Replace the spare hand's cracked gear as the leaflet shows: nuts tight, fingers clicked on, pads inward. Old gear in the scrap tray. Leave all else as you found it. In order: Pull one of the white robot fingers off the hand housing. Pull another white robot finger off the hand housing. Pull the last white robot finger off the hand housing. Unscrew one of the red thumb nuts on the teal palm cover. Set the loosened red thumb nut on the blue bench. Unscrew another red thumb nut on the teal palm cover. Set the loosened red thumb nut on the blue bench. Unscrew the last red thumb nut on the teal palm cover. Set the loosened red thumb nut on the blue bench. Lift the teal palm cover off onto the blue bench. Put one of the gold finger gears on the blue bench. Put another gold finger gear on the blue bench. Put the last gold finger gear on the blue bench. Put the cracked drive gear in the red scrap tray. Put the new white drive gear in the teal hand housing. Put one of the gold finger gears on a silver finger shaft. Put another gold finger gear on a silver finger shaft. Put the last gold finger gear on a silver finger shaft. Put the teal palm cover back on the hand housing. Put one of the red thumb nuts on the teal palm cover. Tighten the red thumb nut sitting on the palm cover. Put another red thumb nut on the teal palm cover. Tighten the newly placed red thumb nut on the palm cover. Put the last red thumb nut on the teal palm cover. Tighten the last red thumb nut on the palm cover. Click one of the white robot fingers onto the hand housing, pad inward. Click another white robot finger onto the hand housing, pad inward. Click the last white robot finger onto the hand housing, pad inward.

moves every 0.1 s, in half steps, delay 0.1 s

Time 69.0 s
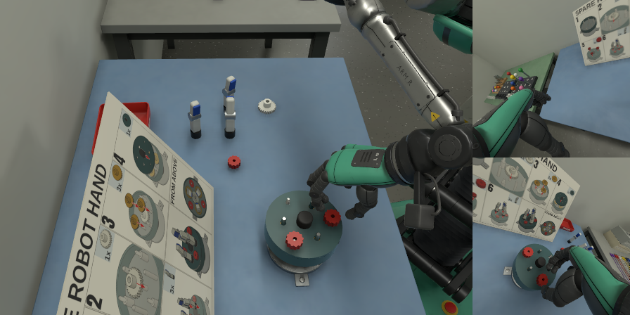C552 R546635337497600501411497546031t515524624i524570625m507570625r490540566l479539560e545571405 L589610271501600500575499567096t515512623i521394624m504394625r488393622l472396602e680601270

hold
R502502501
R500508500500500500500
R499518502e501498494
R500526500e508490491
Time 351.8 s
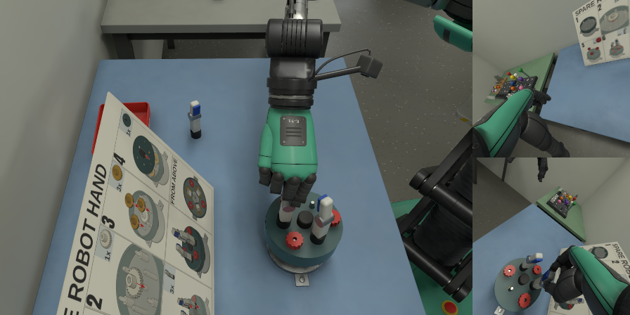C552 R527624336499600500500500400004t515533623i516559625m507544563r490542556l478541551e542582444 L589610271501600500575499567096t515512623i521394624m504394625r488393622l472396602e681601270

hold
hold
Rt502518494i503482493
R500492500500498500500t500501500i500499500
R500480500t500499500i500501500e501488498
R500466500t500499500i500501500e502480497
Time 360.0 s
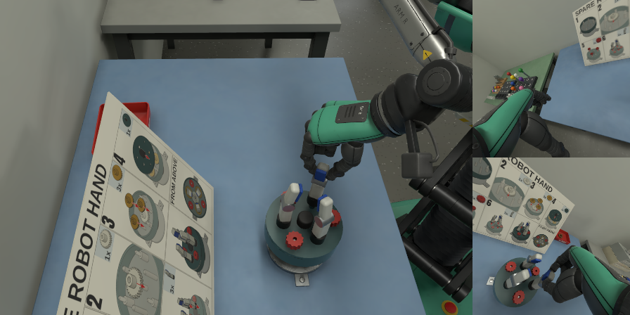C552 R537620344497600506406495534004t517532624i516558626m506545563r490543556l478542551e547559416 L589610271501600500575499567096t515512623i521394624m504394625r488393622l472396602e681601270

R500522500e496510495
R500514500
hold
hold
hold
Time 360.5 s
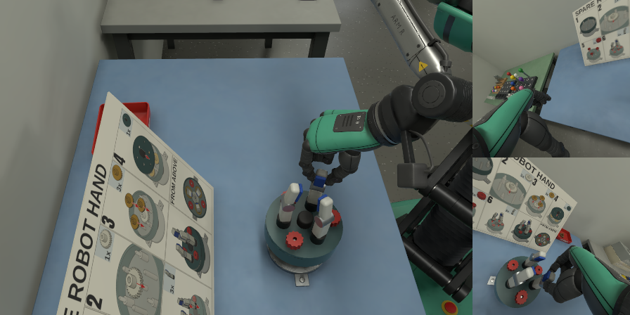C552 R537623344496600505406495534004t514532624i516558626m506545563r490543556l478542551e547560416 L589610271501600500575499567096t515512623i521394624m504394625r488393622l472396602e681601270

R500504500501520498500
R498504499501536498500e509494468
R498510499501526498500e512488472
R500516500e508490486
R501518503t509535484
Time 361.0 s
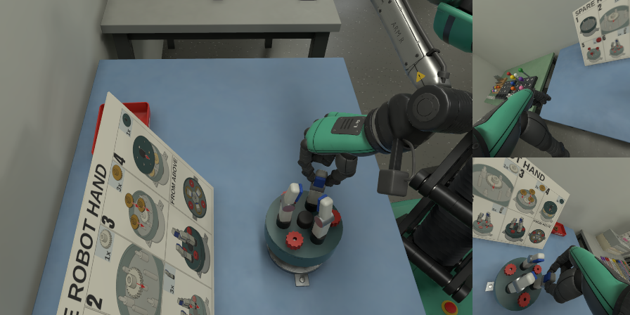C552 R537623343498600506413495549004t511532624i516558625m506545563r490543556l478542551e548559412 L589610271501600500575499567096t515512623i521394624m504394625r488393622l472396602e680601270

R501522503
R501524503
R501524503503500499500
hold
R501520503
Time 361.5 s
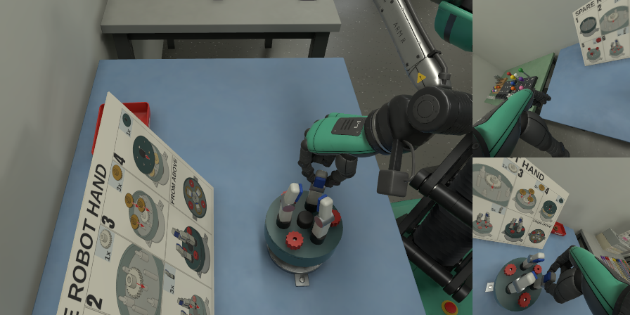C552 R537624344497600505413495549004t511532624i516557625m506545563r490543556l478542551e549558411 L590610271501600500575499567096t515512623i521394624m504394625r488393622l472396602e681601270

R501512503
R501504503
R501498503
R501494503
hold
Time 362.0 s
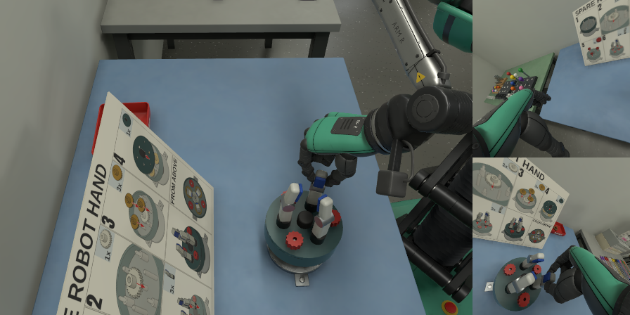C552 R537623344498600506413495549005t511532624i516557625m506545563r490543556l478542551e549558411 L589610271501600500575499567096t515512623i521394624m504394625r488393622l472396602e681601270

hold
R501498503t505528489i505473487
Rt502510498i502490497
Rt500499500i500501500
R501500503500498500500t500499500
R502500501497488501500t500499499i499502499
R504498500495476501500t500499500i499502500
R503498502493470500500t501496500i499506500m500500502r500499501l500499501
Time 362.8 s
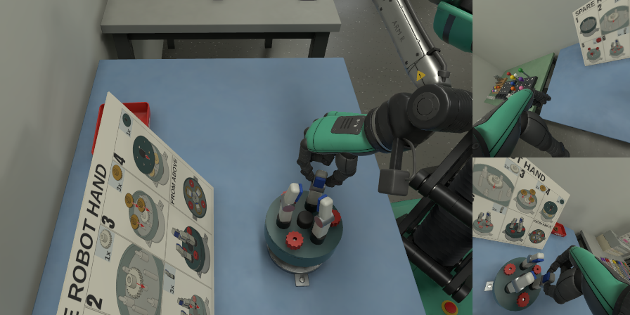C552 R537623344497600506411495546009t511529624i516560625m506545563r490543556l478542551e548558412 L589610271501600500575499566096t515512623i521394624m504394625r488393622l472396602e681601270

R503498502494472499500t502492500i499512500r500499502
R503498499496484500500t502494500m500499507r500500505l501498505
R501500498498494499500t502497500i500506500m500497506r500499504l501499504e502494508
Ri500501500m500499508r500499507l501499506
R502500501500500500500t501504500i500497500r500499506l501499505
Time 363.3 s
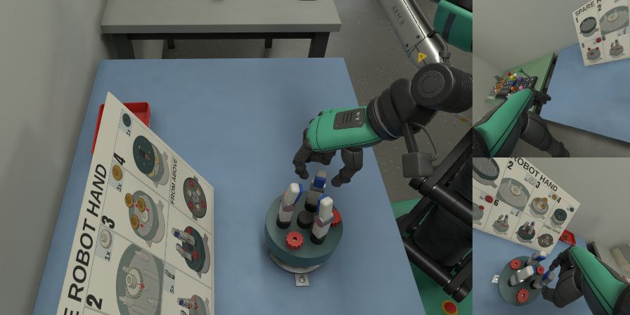C552 R537623344497600501404497529021t514522624i515572625m506543569r490542560l478540555e547558419 L589610271501600500575499567096t515512623i521394624m504394625r488393622l472396602e681601270

Rt501506500i500495500m500501504
Rt501505500i500495500
Rt500504500i500495500
Rt500503500i500495500
Rt500503500i500495500
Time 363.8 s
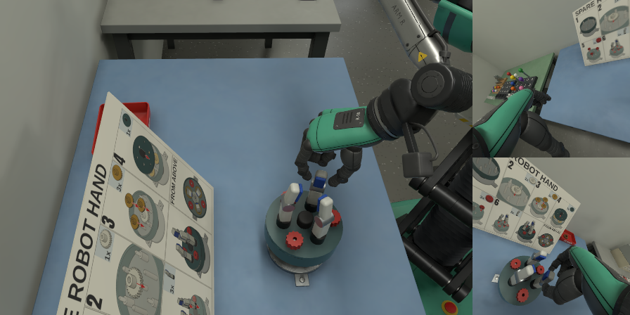C552 R538623344497600501404497529013t515528624i515567625m507543574r490541566l479539560e548557419 L589610271501600500575499567096t515512623i521394624m504394625r488393622l472396602e680601270

Rt500503500i500495500
Rt500503500i500494500
Rt500503500i500499500
Rt500501500i500497499
Rt501514496i503484494m500500498r500500499l500500499
Rt503527489i506471487m500500497r500500497l500500497
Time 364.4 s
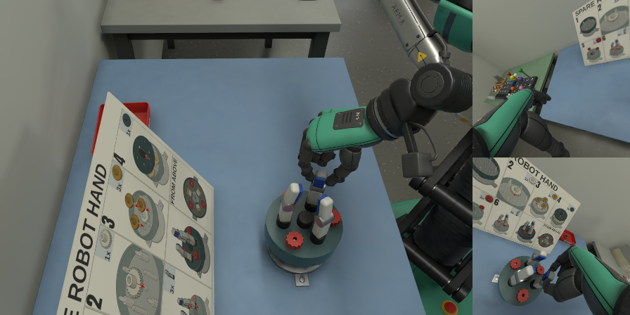C552 R538623344497600501404497529005t515532624i515561626m506544574r490541566l479539560e548557419 L589610271501600500575499567096t515512623i521394624m504394625r488393622l472396602e680601270

Rt504535483i507464480m500500497l501500497
Rm500500497r500500497
Rt504534483i507464481m500500497r500500497l501501497
R500498500m500500497
Rm500500497r500500497l500500498
R500494500i507464480m500500497r500501497l500500498
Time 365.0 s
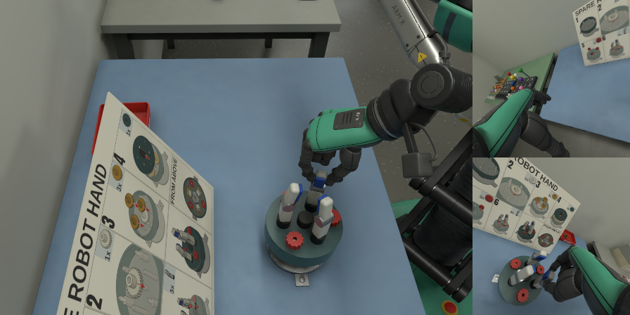C552 R538623344497600501404497529003t515534624i516560625m507544570r490541561l479539555e548557419 L589610271501600500575499567096t515512623i521394624m504394625r488393622l472396602e680601270

R500478500
R500460500500502500500m500500497r500501497l500501498
R500458500499512502500
R502484501500520500500m500500497r500501498
R500500500500524500500m500501498l500501499
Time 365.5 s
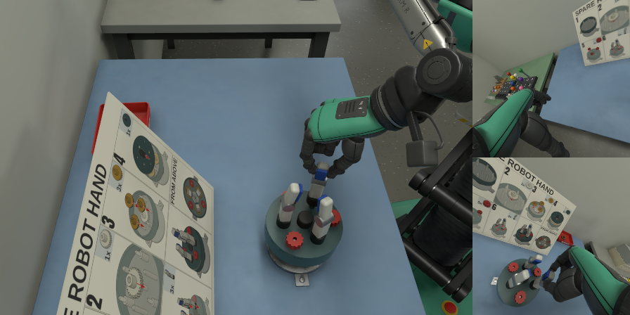C552 R537617344497600501406497533003t515534624i516560626m507544565r490542557l479540552e549556419 L589609271501600500575499567096t515512623i521394624m504394625r488393622l472396602e680601270

R498500499500522500500
R498500499500514500500
hold
hold
hold
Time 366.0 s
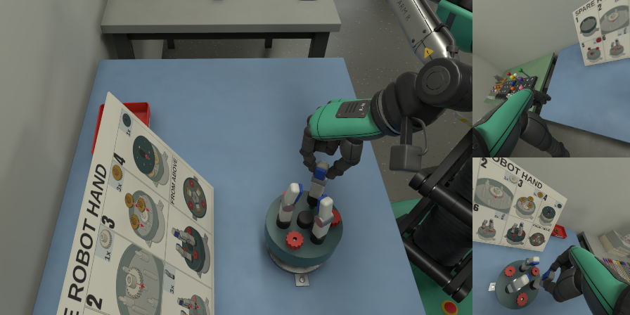C552 R537617344497600501412497546004t515534624i516560626m507545563r490542556l478541551e549556415 L589610271501600500575499567096t515512623i521394624m504394625r488393622l472396602e680601270

R502502501502502501500
R502508501502502504500
R500516500
R500520500
R502522501
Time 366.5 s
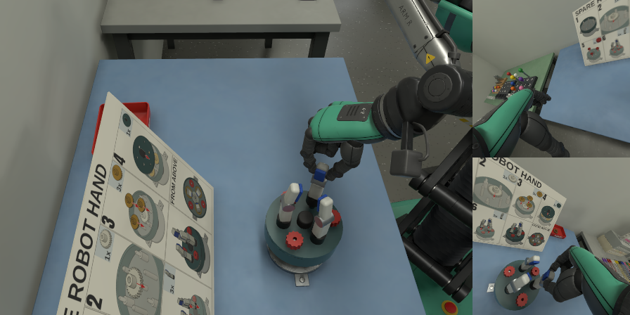C552 R537619344495600502412495547004t515534624i516560626m507545563r490542556l478541551e549556414 L589610271501600500575499567096t515512623i521394624m504394625r488393622l472396602e680601270

R502522501e499502497
R500514500
hold
hold
hold
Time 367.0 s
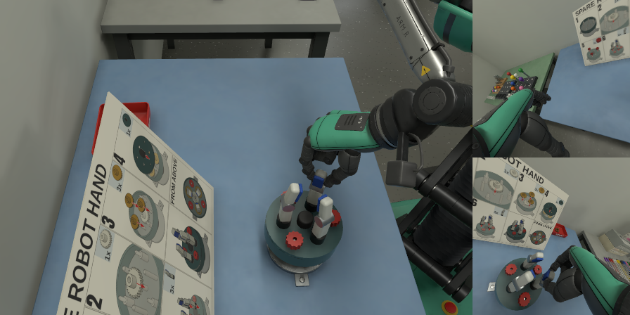C552 R537623344495600502412495547004t515534624i516560626m507545563r490542556l478541551e549557413 L589610271501600500575499567096t515512623i521394624m504394625r488393622l472396602e680601270

R499510502
R499514502
R499518502501502498500
R499522502
R499524502
R500524500
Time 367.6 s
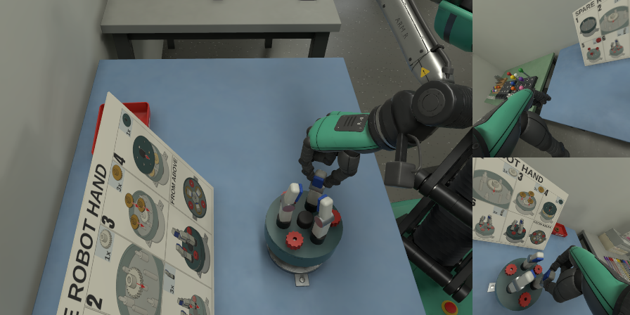C552 R537624344495600501412495548004t515534623i516560625m507545563r490542556l478541551e548558413 L590609271501600500575499567096t515512623i521394624m504394625r488393622l472396602e681601270

hold
R499520502
R499512502
R499504502
R499498502
R500494500
R500494500
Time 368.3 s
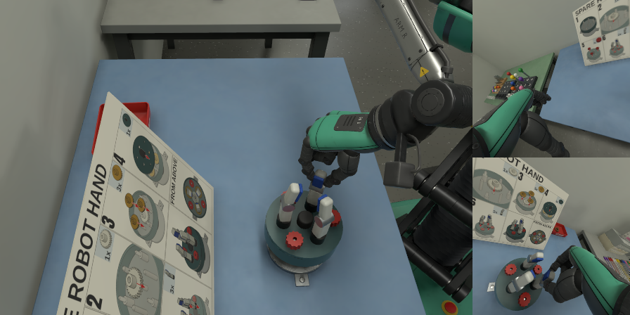C552 R537623344496600502412495548004t515534623i516560625m507545563r490542556l478541551e548558413 L589610271501600500575499567096t515512623i521394624m504394625r488393622l472396602e680601270

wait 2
Rt502518494i503481493
R500492500500498500500t499500500i500499500
R500480500t500499500i500501500
R502468501t500499500i500501500
R502462501t501499499i500502499
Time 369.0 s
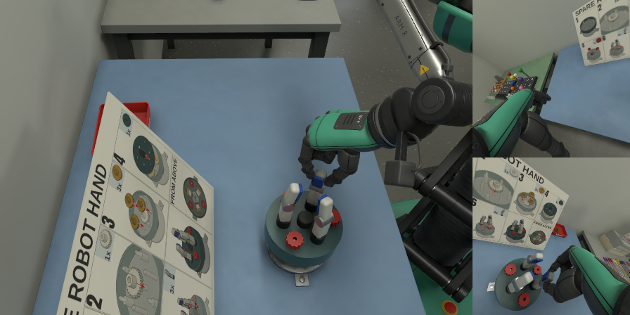C552 R537622344496600502412495547007t514531624i515561626m507545563r490542556l478541551e549557414 L589610271501600500575499567096t515512623i521394624m504394625r488393622l472396602e680601270

R501460503t501498499i500502499e509482508
R502450513t501493500i500508500m500498503r500500503l500500502e514472520
R505442526t500492501i500509501m500498505r500499504l500499503e520460533
R508452549i500506500m500499508r500497504l501498506e516468551
R510466566r500499505
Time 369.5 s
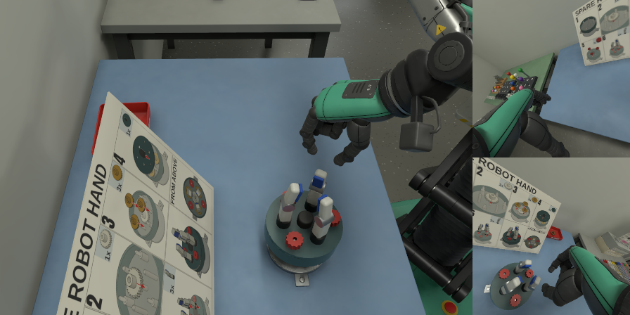C552 R538609347496600502412495547016t515525624i515569626m507543566r490542558l478541553e552551418 L589610271501600500575499566096t515512623i521394624m504394625r488393622l472396602e680601270

R509480568m499501505l500500503
R506486557m499500503r500501503l500500502
R504494533r500500502l500500502
Rr500500502
hold
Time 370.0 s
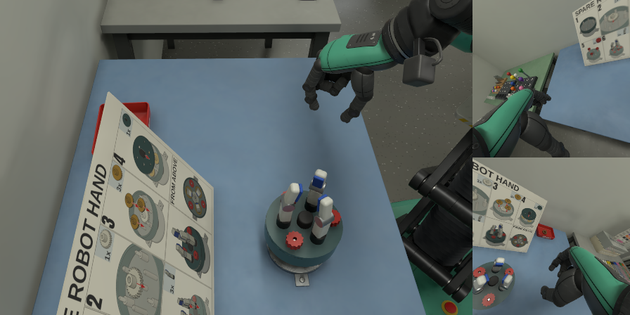C552 R540603362496600502412495547020t515522624i516571625m506543573r490541564l478539558e552550433 L589610271501600500575499567096t515512623i521394624m504394625r488393622l472396602e680601270

R501500498500500500500r500500501
hold
hold
hold
hold
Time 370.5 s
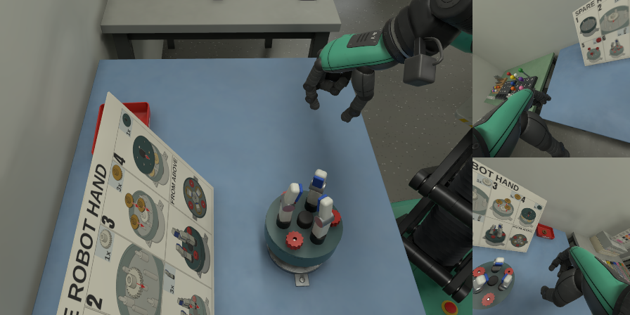C552 R540603361496600502412495547020t515522624i516571625m506543573r490541565l478539559e552550433 L589610271501600500575499567096t515512623i521394624m504394625r488393622l472396602e680601270

hold
hold
hold
hold
hold
